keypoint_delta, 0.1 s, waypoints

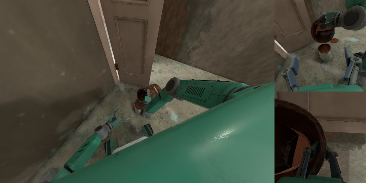R 98 708 463, 13 2 99, 17 -98 -1, 5. L -113 740 261, 61 30 73, 77 0 -64, 116. Base. Head -22 57. Camera 1005, 0 84 54, 100 0 0

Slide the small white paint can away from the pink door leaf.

R499500499500489500498497499 L500500498499500502499500501 B500500500 E501500
